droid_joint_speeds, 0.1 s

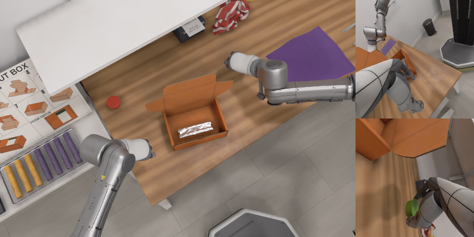R joints 56 60 -71 103 23 -50 31, 752 -278 81, 40 -38 -83, 77 63 8, 30, tips 13 17 134, 16 79 135, 7 48 70, -11 46 62. L joints 61 60 -50 104 103 -79 -54, 619 225 135, 13 14 -98, 26 95 17, 41, tips 12 -12 134, 16 -90 135, 7 -47 80, -11 -43 71. Torso joints 718. Base. Camera 362 193 1136, 29 -14 -95, -53 -85 -3

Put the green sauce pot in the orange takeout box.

[-0.13, 0.15, 0.05, 0.79, -0.22, -0.98, 0.61, 0.85, 0.000, 0.000, 0.000, 0.000, 0.000, 0.000, 0.000, 0.000, 0.000, 0.000, 0.000, 0.000, 0.00, 0.00, 0.00, 0.00, 0.00, 0.00, 0.00, 0.61, 0.000, 0.000, 0.000, 0.000, 0.000, 0.000, 0.000, 0.000, 0.000, 0.000, 0.000, 0.000, 0.003, 0.000, 0.000, 0.00]
